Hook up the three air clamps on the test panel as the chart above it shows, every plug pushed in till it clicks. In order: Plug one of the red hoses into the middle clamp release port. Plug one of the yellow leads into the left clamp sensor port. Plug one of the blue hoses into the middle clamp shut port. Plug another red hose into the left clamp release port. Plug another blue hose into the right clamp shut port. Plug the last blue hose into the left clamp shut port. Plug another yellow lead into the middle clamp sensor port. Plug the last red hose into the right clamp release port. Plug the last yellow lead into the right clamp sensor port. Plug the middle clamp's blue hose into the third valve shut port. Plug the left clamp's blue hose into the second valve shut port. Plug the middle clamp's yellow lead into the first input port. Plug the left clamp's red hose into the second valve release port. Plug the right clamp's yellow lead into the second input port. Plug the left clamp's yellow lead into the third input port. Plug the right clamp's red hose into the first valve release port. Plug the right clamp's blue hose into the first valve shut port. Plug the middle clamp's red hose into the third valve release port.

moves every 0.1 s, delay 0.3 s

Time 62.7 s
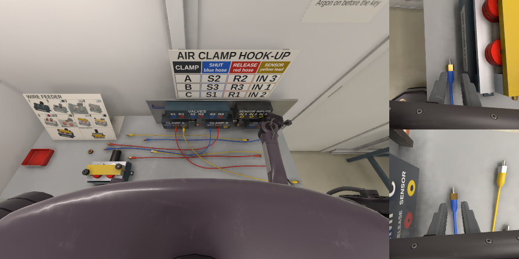C560 R612685340529596506520501402022e572620252 L401684267462590521513483598022e419588178 E500560

R499509499
R500503499
hold
hold
R500500499500501500477
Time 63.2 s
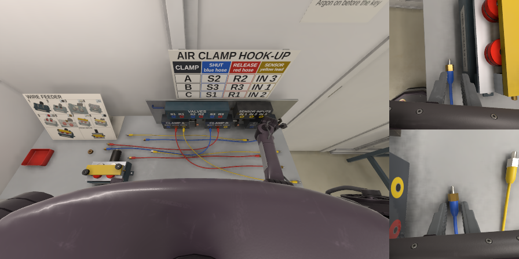C560 R612693340529596505518500402022e570620255 L401684267462590521513483598022e419588178 E500560

hold
R500500499500500500500
hold
hold
hold
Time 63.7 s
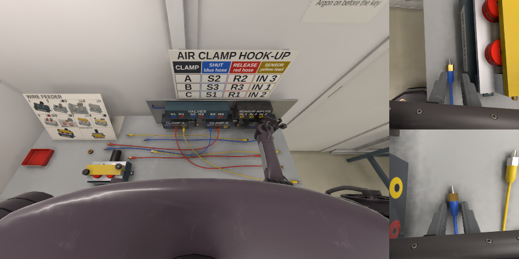C560 R612694340529596505517500401021e570620255 L401684267462590521513483598022e419588178 E500560

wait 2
R501496499500499500500
R501491499500497500500
R500483499500494500500
R499476498500492500500
R498475497500489500500
R496478498500486500500
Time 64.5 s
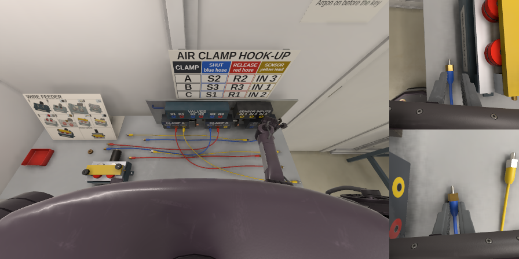C560 R612692340529596505519500402012e571620254 L401684267462590521513483598022e419588178 E500560

R494483498500483500500
R492487498500482500500
R491489498500482501500
R491490498500481501500
R490492498500481500500
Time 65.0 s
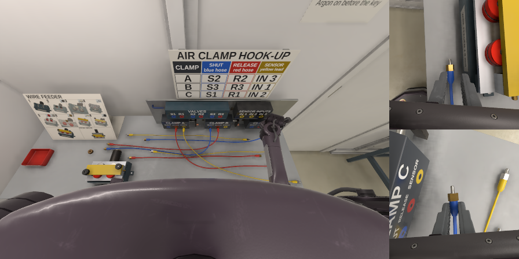C560 R610680339527595512542500409012e572621247 L401684267462590521513483598022e419588178 E500560

R489494498500481500500
R489495498500481500500
R489497499500481500500
R489498499500481500500
R488500498500482500500
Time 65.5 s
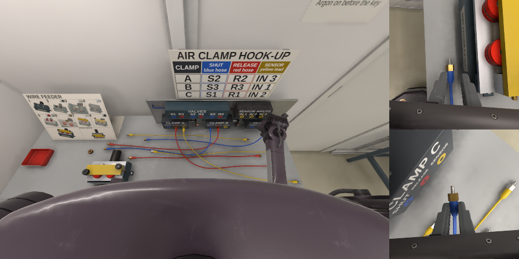C560 R604675339520596521574500433012e566623240 L401684267462590521513483598022e419588178 E500560

R489501498500482500500
R490503499500481501500
R490504499500481501500
R491505500499482500500
R493507503500484500500
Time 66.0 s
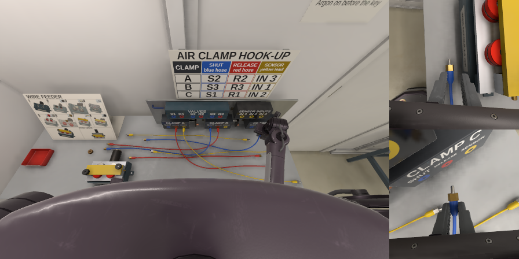C560 R599675338512596526591499460012e561623239 L401684267462590521513483598022e419588178 E500560

R495507506500486500500
R496508510500489500500
R499508512500492500500
R500506510500495500500
R501503506
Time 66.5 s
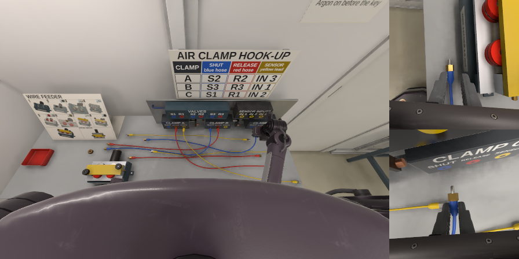C560 R594679340503596528600500491012e558623242 L401684267462590521513483598022e419588178 E500560

R500501502
hold
hold
R500499499
hold
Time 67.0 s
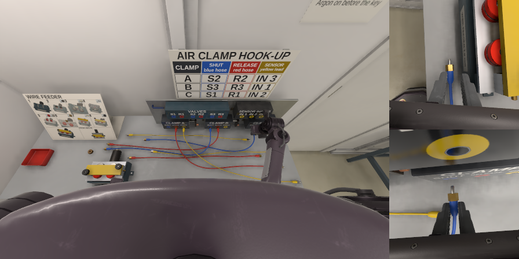C560 R594682345500596528600500499012e560623246 L401684267462590521513483598022e419588178 E500560

hold
hold
R501499499
hold
R501500499500499500500
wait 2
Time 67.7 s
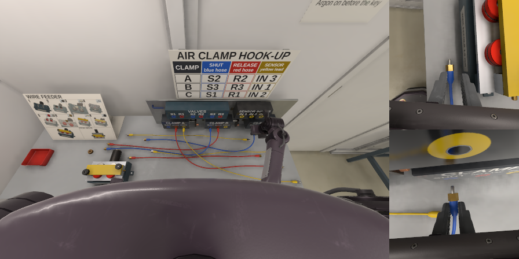C560 R594682345500596528600500499012e560623246 L401684267462590521513483598022e419588178 E500560

R499498503
R498498506501500500500
R499498508
R500499508
R500499507
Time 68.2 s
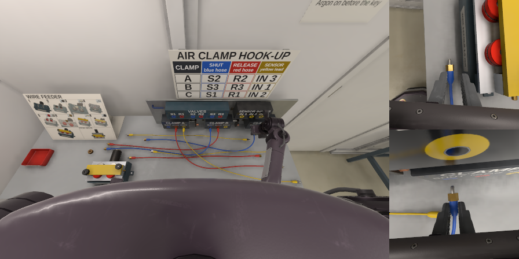C560 R594682346500596528600500500012e560623248 L401684267462590521513483598022e419588178 E500560

R500499508
R501498510
R501498510
R501498512
R501498513
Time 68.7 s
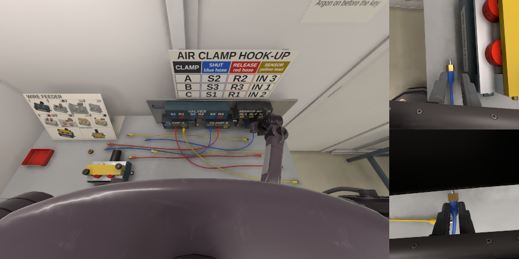C560 R594682350500596528600500500012e562622251 L401684267462590521513483598022e419588179 E500560

R501498512
hold
R501498506
R501499504
R500499501
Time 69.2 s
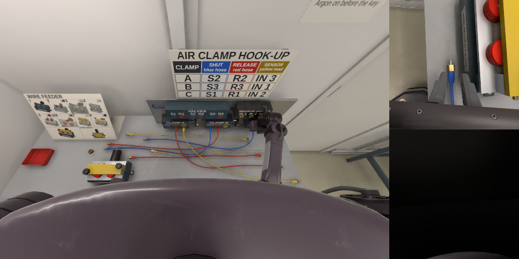C560 R594682352500596527600500500012e563622254 L401684267462590521513483598022e419588179 E500560

R500499499
R500499499
hold
hold
L500502499500497498500
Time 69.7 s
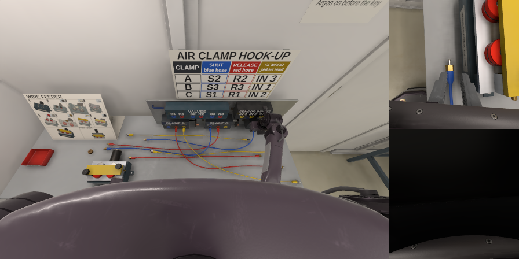C560 R594682351500596528600500500012e562622251 L401684267462590521513483598022e419588178 E500560

R500499500 L500505500500495496500
L500509500500494494500
R500499500 L500513498500493492500
L500514498500494494500
L500514498500496497500
L500510500e500505505
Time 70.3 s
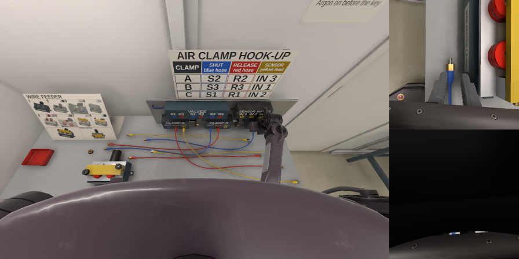C560 R594682351500596529600500500012e562622251 L401687267467593518505482598022e427593178 E500560

L500506500500500499500e497502503
L500503499e498501501
Le500501501
hold
R500499500501501500510 L500501499500500500478
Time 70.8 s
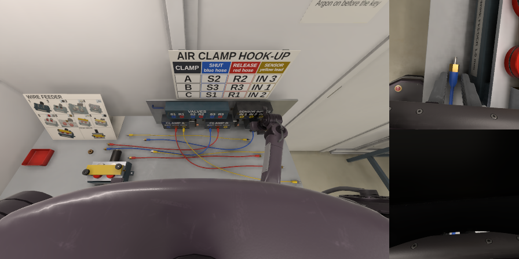C560 R593682351500596529600500500012e562622251 L401693267471594517499482598022e428596180 E500560

hold
hold
R500499500500500500500
hold
hold
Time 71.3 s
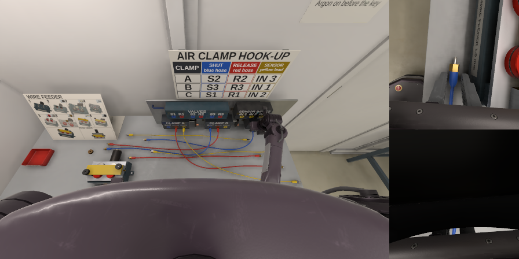C560 R593682351500596529600500499022e562622251 L401693267471594516499483598022e428596181 E500560

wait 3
R500496497 L500497499500501500500
R499491496 L500491499500502500500
R498484495 L501482500500503500500
R497480493500502500500 L503474500500504500500
R497480492500505500500 L508469502499508500500
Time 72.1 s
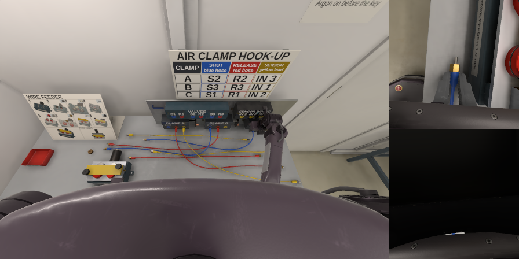C560 R593681351500596529600500499022e562622251 L401692267471594516499483598013e428595180 E500560

R497484492500508501500 L515467505499512500500e494487492
R496490494501512501500 L521466508498515501500
R495496495500516501500 L526467511498517501500
R496498496500518501500 L529469513498519500500
R496500495500518501500 L530473516498519500500
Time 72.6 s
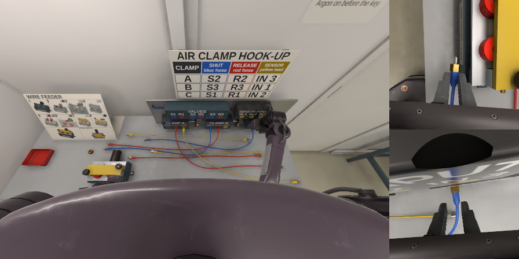C560 R592672348502596529600501492022e558623248 L404678268473594519512483598013e428589176 E500560

R496500495501518501500 L529480520498519501500
R496501495501518501500 L529487526498519501500
R496501496500518501500 L529494531498519500500
R496501496500518500500 L530498535498519500500
R496502496501517500500 L531500535499519501500
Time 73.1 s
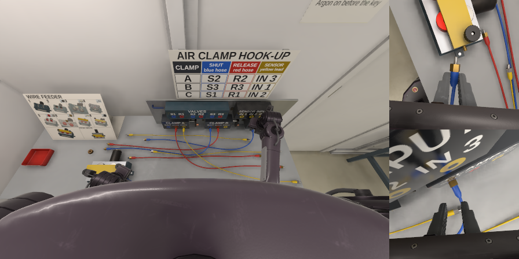C560 R589671345509596528592503460022e561623243 L420663277479595524545488588013e420587177 E500560

R496502495501518501500 L530500535499519501500
R496501495501518501500 L528502536499519501500
R496502495501518501500 L527505536499518501500
R496503496500518501500 L524510537499519502500
R496502497500518500500 L522514539499519501500
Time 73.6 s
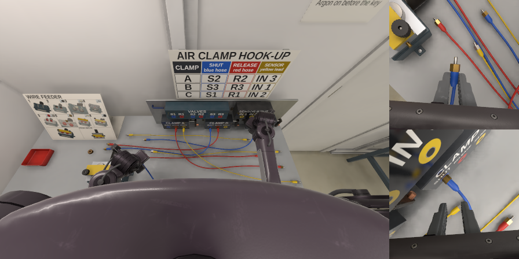C560 R587672343518595524570504429022e568623240 L437661298487595527577492564013e421609199 E500560

R497503497501518500500 L520516539499519501500
R498504497501518501500 L520517539499519501500
R498504497501518500500 L518517538500519502500e501509546
R497504497501518500500 L518517538500518502500e499505547
R497505497501518500500 L515516536500516501500e501502543
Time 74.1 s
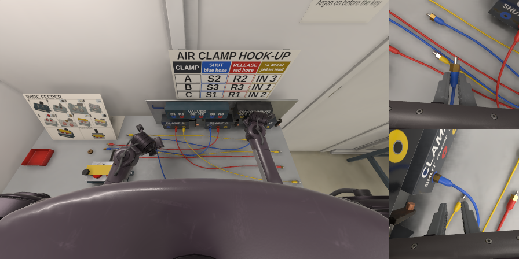C560 R585674341524595518545506411022e572622242 L449668317493596528593496536013e425618217 E500560

R497505498501518500500 L512515532500513500500
R498507497501517500500 L507513526500509501500
R498509497501516501500 L504510520500505501500
R497511497501514501500 L501506512500503500500
R498511499501512500500 L500503506
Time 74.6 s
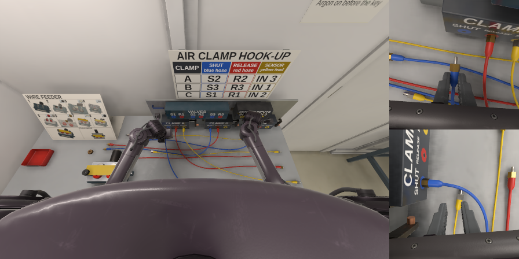C560 R584677340529595510511507401022e574621247 L458677338499596528600499505013e426621240 E500560

R499510499500508500500 L500501502
R499507499500504500500
R500503499
hold
R500500499500500500500
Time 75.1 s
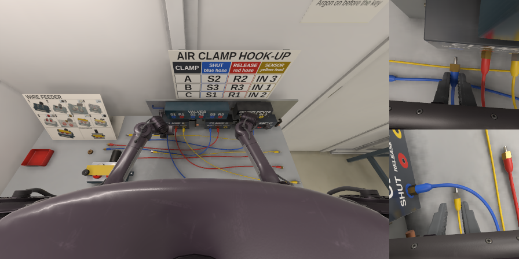C560 R583684340530595504486508401022e570621252 L459681345500596528600500499013e427620247 E500560

hold
L499499500
L499498502
L499497504501500500500
L499497506
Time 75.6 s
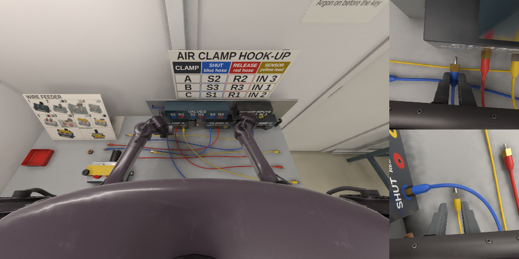C560 R583684340530595504485509401022e570621252 L459681345500596528600500499013e426620247 E500560

L500498506
L500499506
L500499504
L500498503
hold
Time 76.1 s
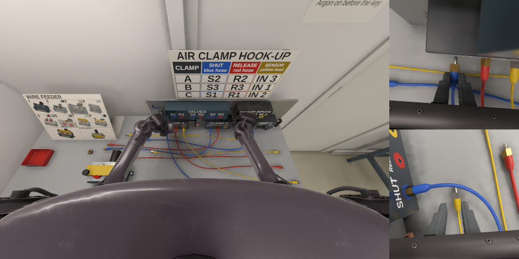C560 R583684340530595504486509401022e570621252 L458680348500596529600500499013e427620249 E500560

hold
hold
L500498503
L500498505
L500497507
L500497509
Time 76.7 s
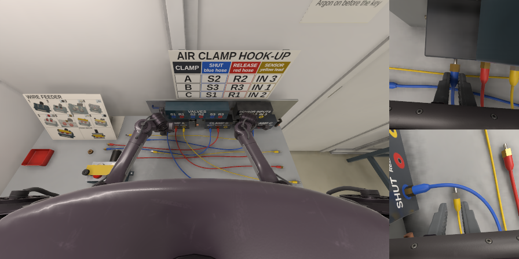C560 R583684340530595504486509401022e570621252 L458680349500596528600500499013e428620251 E500560

L500497510
L500497510
L500497510
hold
L500497503
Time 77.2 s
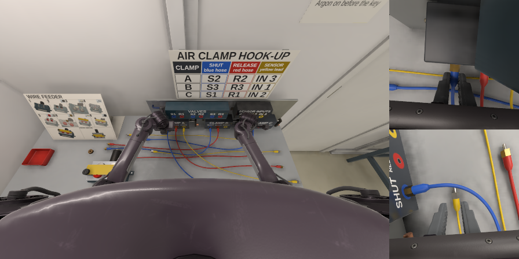C560 R583684341530595504486509401022e570621254 L458680351500596527600501499013e429620255 E500560

L500497500
L500498498
L500498496
L500498495
hold
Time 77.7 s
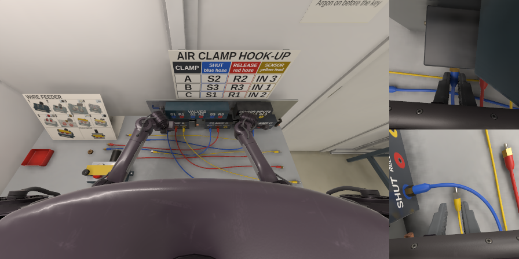C560 R583684340530595504485509401022e570621252 L458681351500596528600500500013e429620253 E500560

hold
R500504497498499500500 L500498498
R500511496495498500500 L500498499
R499517496494498501500
R499519497495498501500 L500498499
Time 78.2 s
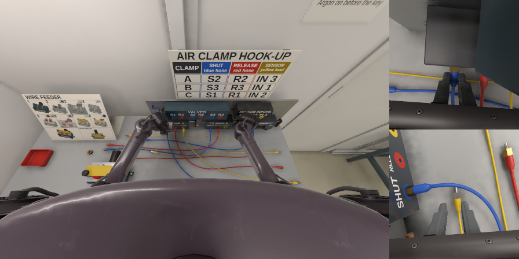C561 R583685339530595504486508401022e570621251 L458681350500596529600500500013e427620251 E500560

R499514498
R499508498
R500503499
hold
hold
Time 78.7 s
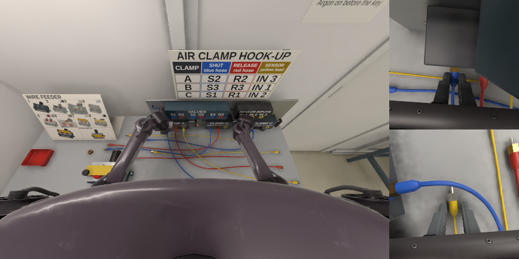C560 R583693338529596497489500401022e566620255 L459680350500596529600500499013e428620252 E500560

R501499499500500500477 L500498499500500500510
hold
hold
hold
hold
hold
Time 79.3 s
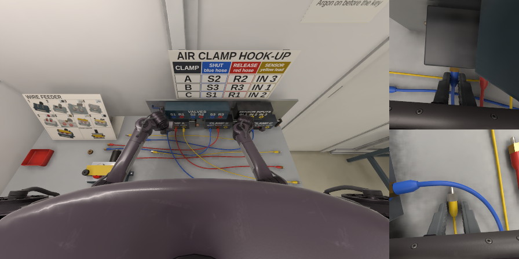C560 R583694339529596497489500401022e566620255 L458680350500596528600500499013e428620252 E500560

hold
hold
R497497499500499500500 L498496498
R493493499500497500500 L497491496
R489486500500494500500 L496484494
R485481500500492500500 L494478491501501500500
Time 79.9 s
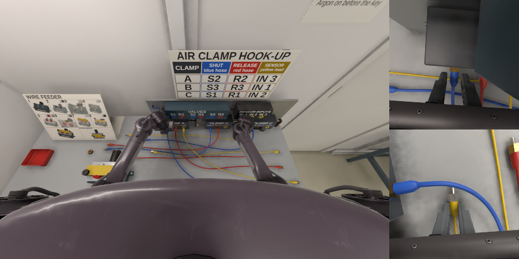C560 R583694339529596497489500401012e566620256 L458680351500596529600500499023e428620252 E500560

R482479500500490500500 L489473487503502500500
R482479499500487500500 L484469484505503500500
R485481498500485500500 L478467480508505499500
R488484498500484500500 L474467477510506499500
R491487498500483500500 L472467476511507499500e509501470
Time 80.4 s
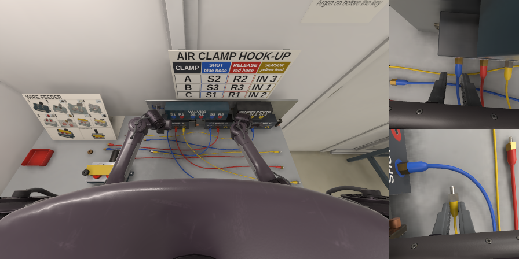C560 R575685339529596501504500400012e571620252 L454669346501595532600500497023e431622243 E500560

R493489499500482500500 L471466477511508499500e517501476
R493490498500482500500 L470466477511508499500e517501484
R493490499500482500500 L471468476511507498500e494497484
R493491498500482501500 L473473477510507498500e470492477
R492492498500483501500 L476479479509507497500e464488471
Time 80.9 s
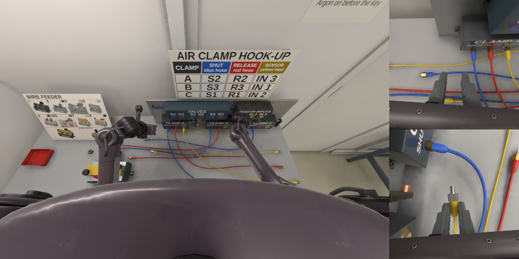C560 R570678339528596510532500405012e575620249 L441652336507588548599500486023e436623229 E500560

R491494498500483500500 L483488484507506497500e476489473
R490496498500482500500 L489496490506504498500e488491479
R491498499500482500500 L495502496e494494486
R492498499500482500500 L499505499e496496492
R491498499500482500500 Le498498496
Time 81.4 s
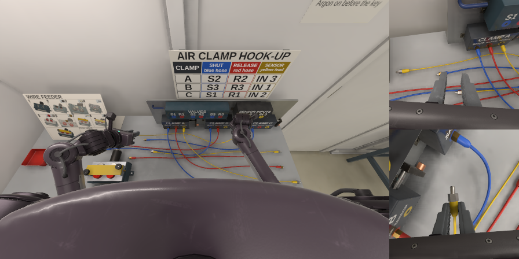C560 R566674339523596518562500422012e575621243 L428640325517577561596500473023e427618216 E500560

R491499498500482500500
R491499498500482500500
R492499498500482500500
R491500499500482500500
R492501500500483500500
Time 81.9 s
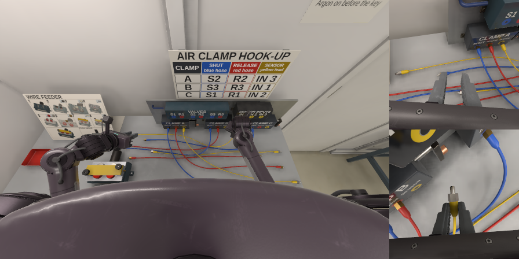C560 R560673338514596525587500451012e570622236 L426641324519576563596500472023e424616211 E500560

R493503500500484501500 L501500499
R493505502500485501500
R492508506500487500500
R493511509500490500500
R494513510500492500500
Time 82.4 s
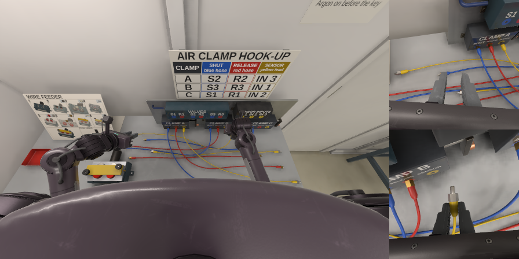C560 R555674339505596528598500482012e563623233 L426641324519576563596500472023e424616211 E500560

R495513510500494500500
R497509507501496500500
R498505504
R499502501
R500500499500500500500
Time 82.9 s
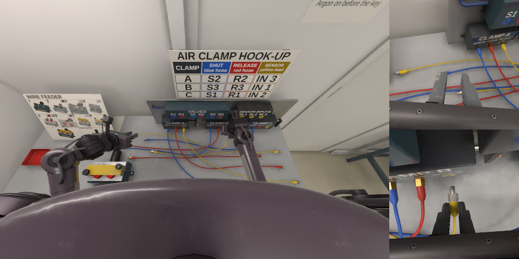C560 R552681344501596528600500498012e560623238 L426641324519576563596500472023e425616211 E500560

hold
hold
hold
hold
L501499499
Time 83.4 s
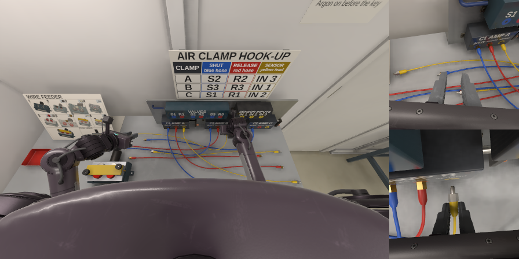C560 R551682345500596529600500499012e560623239 L426641324519576563596500472023e425616211 E500560

hold
hold
R501499502500499500500 L501499499
R501500506
R501500508 L501499499
